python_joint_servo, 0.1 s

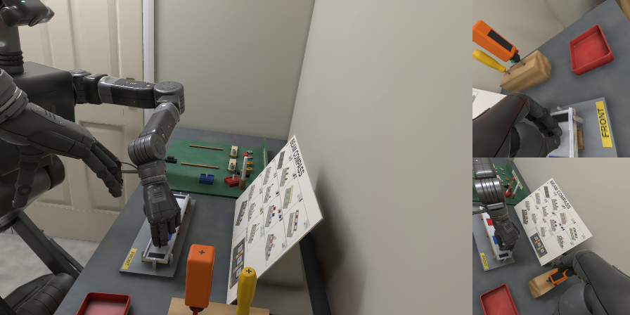R joints 110 55 -70 70 108 -93 -28, 520 -343 327, 0 0 -100, 63 78 0, 96, tips 15 -12 123, 21 106 124, 4 106 125, -13 107 122, -28 104 102. L joints 96 9 -100 85 66 -52 38, 528 -104 57, 9 6 -99, -68 73 -1, 0, tips 15 -43 124, 23 -53 126, 6 -55 125, -10 -41 62, -21 -40 56. Torso joints 268. Base. Camera 846 -651 593, -23 87 -43, 94 31 11
right.servo_j([1.922, 0.960, -1.218, 1.221, 1.882, -1.627, -0.487])
right.gripper.move(0.096)
right.move_thumb(0.015, -0.012, 0.123)
right.move_index(0.021, 0.106, 0.124)
right.move_middle(0.004, 0.106, 0.125)
right.move_ring(-0.013, 0.107, 0.122)
right.move_little(-0.028, 0.104, 0.102)
left.servo_j([1.680, 0.163, -1.744, 1.486, 1.147, -0.903, 0.663])
left.gripper.move(0.000)
left.move_thumb(0.015, -0.043, 0.124)
left.move_index(0.023, -0.053, 0.126)
left.move_middle(0.006, -0.055, 0.125)
left.move_ring(-0.010, -0.041, 0.062)
left.move_little(-0.021, -0.040, 0.056)
torso.move(0.268)
base.move(0.000, 0.000, 0.000)

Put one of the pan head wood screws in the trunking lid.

left.servo_j([1.676, 0.161, -1.745, 1.485, 1.142, -0.901, 0.665])
left.move_thumb(0.015, -0.045, 0.124)
left.move_index(0.024, -0.053, 0.126)
left.move_middle(0.006, -0.054, 0.125)
left.move_ring(-0.010, -0.040, 0.063)
